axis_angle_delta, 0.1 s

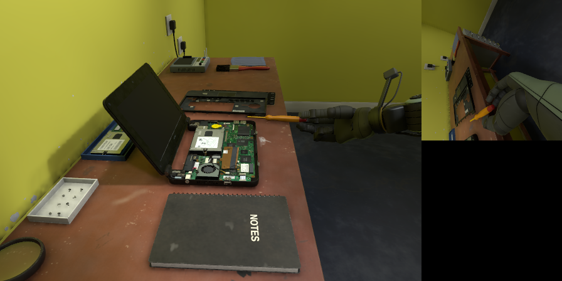R 460 236 12, 8 100 0, 70 -5 -71, 33, tips 20 30 149, 31 82 150, 8 82 150, -13 48 80. Camera -289 379 359, 86 13 -49, 13 -99 -4

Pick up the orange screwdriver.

position: 0.1 1.1 0.0; gripper: 3.3; thumb: 0.0 0.0 0.0; index: 0.0 0.0 0.0; middle: 0.0 0.0 0.0; ring: 0.0 0.0 0.0
